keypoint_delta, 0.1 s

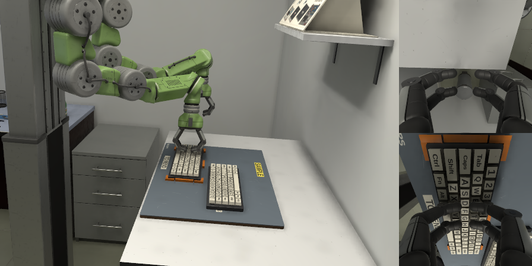R -5 534 1410, 0 99 -16, 100 0 -1, 11, tips 18 -13 131, 18 14 131, -18 14 131, -18 -14 131. L 31 483 1755, 0 100 5, -100 0 4, 28, tips 18 22 130, 18 -22 131, -18 -22 131, -18 22 131. Base. Camera 575, 2 31 95, 100 -7 0

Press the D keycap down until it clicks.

R501500496507499499491499499t500504500i500495500m500495500r500505500 L500500500495500500504500500t500500500i500500500m500500500r500500500 B500500500
